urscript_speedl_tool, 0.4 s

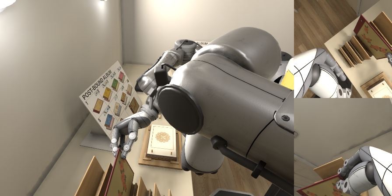R -59 409 357, -9 38 -92, -92 31 22, 0, tips 17 44 134, 26 57 135, 6 58 135, -11 44 67. L 100 287 284, 9 64 76, 8 -76 64, 10, tips 15 -31 134, 17 -69 135, 7 -47 80, -11 -43 71. Base. Camera 1411, 2 52 86, 100 -4 0

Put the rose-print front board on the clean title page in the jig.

speedl(in_tool([0.018, 0.000, -0.007, 0.00, 0.02, -0.02]), a=5) # right
rq_move(255) # right
set_thumb([-0.001, 0.002, -0.002]) # right
set_index([0.000, 0.000, 0.000]) # right
set_middle([0.000, 0.000, 0.000]) # right
set_ring([0.000, 0.003, -0.009]) # right
speedl(in_tool([0.000, 0.000, 0.000, 0.00, 0.00, 0.00]), a=5) # left
rq_move(229) # left
set_thumb([0.000, 0.000, 0.000]) # left
set_index([0.000, 0.000, 0.000]) # left
set_middle([0.000, 0.000, 0.000]) # left
set_ring([0.000, 0.000, 0.000]) # left
set_base([0.000, 0.000, 0.000])
